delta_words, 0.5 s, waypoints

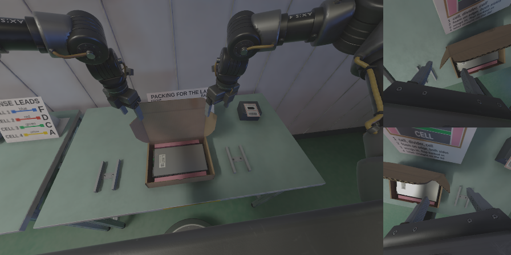R 106 415 433, -7 99 9, 84 1 54, 91. L -232 408 396, 4 100 5, 90 -1 -44, 70. Camera 705, 0 78 63, 100 0 0

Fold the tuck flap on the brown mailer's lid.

R right 76 down 24 near 6 tipaway 15 cw 9 tipleft 13 open 19 L right 11 up 42 away 11 tipaway 8 cw 18 tipright 7
